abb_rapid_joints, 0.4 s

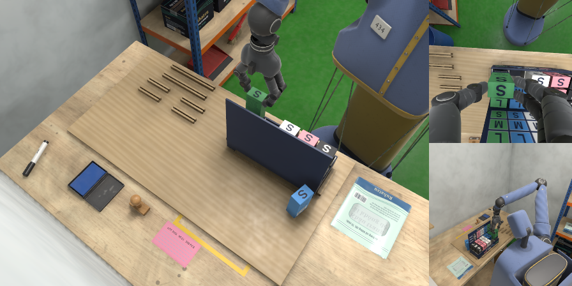R joints 136 35 -117 132 -67 28 77, 553 -138 1103, 0 0 -100, -27 96 0, 49, tips 0 -35 176, 15 36 178, -15 36 178. Torso joints 648. Base. Camera 1016 328 1916, -28 -43 -86, -80 60 -5
MoveAbsJ [135.8,35.5,-117.0,131.9,-66.8,27.8,77.5], vmax, fine, tool0;
g_MoveTo 49.0;
Set_thumb [0.0,-35.4,176.3];
Set_index [15.2,35.8,178.3];
Set_middle [-15.2,36.3,177.9];
Set_torso [647.6];
Set_base [0.0,0.0,0.0];

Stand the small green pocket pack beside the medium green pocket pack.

MoveAbsJ [134.5,35.9,-117.2,132.2,-66.3,26.4,77.4], vmax, fine, tool0;
g_MoveTo 34.4;
Set_thumb [0.0,-27.8,174.8];
Set_index [15.2,29.7,177.2];
Set_middle [-15.2,30.5,176.9];
